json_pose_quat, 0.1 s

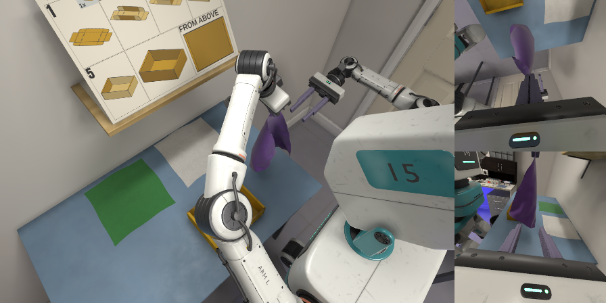R 434 -350 202, 11 93 -34, 99 -11 0, 48. L 439 -161 367, -3 -47 -88, 99 -14 4, 2. Base. Camera 183 332 969, 36 -41 -84, -73 -69 2
{"right": {"position": [0.434, -0.350, 0.202], "rotation": [0.382, -0.610, -0.546, -0.429], "gripper": 0.048}, "left": {"position": [0.439, -0.161, 0.367], "rotation": [0.173, 0.735, 0.634, -0.168], "gripper": 0.002}, "base": [0.000, 0.000, 0.000]}

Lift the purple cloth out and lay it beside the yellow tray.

{"right": {"position": [0.438, -0.336, 0.202], "rotation": [0.368, -0.625, -0.525, -0.445]}, "left": {"position": [0.448, -0.149, 0.368], "rotation": [0.178, 0.716, 0.655, -0.163], "gripper": 0.000}}
